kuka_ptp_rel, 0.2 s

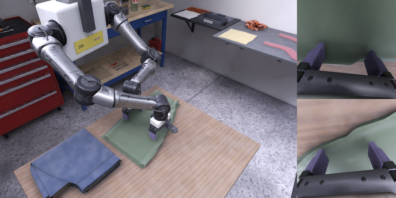R joints 74 15 -98 58 82 -72 -126, 632 -104 36, 0 -1 -100, -14 -99 0, 94. L joints 53 5 -79 87 53 -94 69, 440 -78 34, -1 0 -100, -14 -99 0, 94. Torso joints 364. Base. Camera 976 -707 822, -43 63 -64, 82 57 0

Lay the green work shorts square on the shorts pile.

R: PTP_REL {A1 -0.43, A2 -0.07, A3 -0.10, A4 0.05, A5 -0.31, A6 0.37, A7 0.24}
L: PTP_REL {A1 -0.46, A2 -0.09, A3 -0.27, A4 -0.79, A5 -0.48, A6 0.74, A7 -0.43}
